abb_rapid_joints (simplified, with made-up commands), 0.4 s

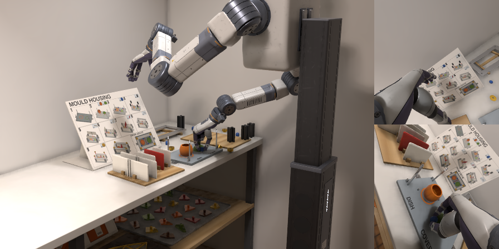R joints 11 31 -54 95 4 -45 28, 441 -121 35, 6 -11 -99, 87 50 -1, 5, tips 15 32 124, 16 59 126, 7 45 63, -10 43 56, -22 42 51. L joints 48 11 -45 92 15 -92 45, 624 37 341, 0 0 -100, -100 0 0, 96, tips 15 12 123, 21 -106 124, 4 -106 125, -13 -107 122, -28 -104 102. Torso joints 915. Base. Camera -697 1599 666, 56 -79 -25, -82 -58 0
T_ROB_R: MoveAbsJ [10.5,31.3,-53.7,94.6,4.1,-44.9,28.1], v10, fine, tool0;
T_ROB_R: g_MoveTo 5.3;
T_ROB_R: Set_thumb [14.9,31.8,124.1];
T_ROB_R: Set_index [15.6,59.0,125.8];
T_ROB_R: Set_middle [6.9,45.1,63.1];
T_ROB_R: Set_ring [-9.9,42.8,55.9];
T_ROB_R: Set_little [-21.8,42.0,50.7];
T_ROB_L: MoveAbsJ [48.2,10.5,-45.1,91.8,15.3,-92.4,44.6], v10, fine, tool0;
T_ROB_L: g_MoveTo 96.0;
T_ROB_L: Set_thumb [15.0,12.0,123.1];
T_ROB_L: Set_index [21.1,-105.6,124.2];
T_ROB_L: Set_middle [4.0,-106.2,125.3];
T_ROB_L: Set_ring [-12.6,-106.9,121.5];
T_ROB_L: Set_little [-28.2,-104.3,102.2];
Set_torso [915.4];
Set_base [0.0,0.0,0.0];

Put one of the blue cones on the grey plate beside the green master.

T_ROB_R: MoveAbsJ [10.4,30.7,-53.7,92.9,3.6,-43.7,28.1], v20, fine, tool0;
T_ROB_R: g_MoveTo 0.0;
T_ROB_R: Set_thumb [15.9,45.0,119.8];
T_ROB_R: Set_index [17.7,45.8,121.5];
T_ROB_R: Set_middle [6.8,45.2,63.1];
T_ROB_R: Set_ring [-10.0,43.0,55.8];
T_ROB_R: Set_little [-21.4,42.0,50.6];
